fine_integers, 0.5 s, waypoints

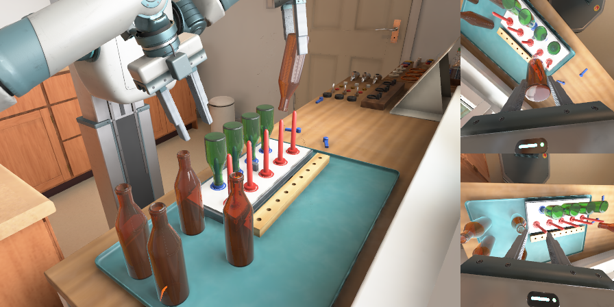R 486 -188 255, 3 31 -95, 21 93 31, 50. L 521 183 343, 19 -9 -98, -77 61 -21, 58. Base. Camera 909 -606 498, -55 69 -47, 80 60 -5
48579,-18816,25476,-3321,-30787,-4911,4964,52090,18272,34251,-13110,26939,-2480,5752,0,0,0

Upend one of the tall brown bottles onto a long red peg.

47598,-22193,23053,-3982,-31164,-233,4964,51927,19747,34116,-12145,25957,1685,4737,1,38,1
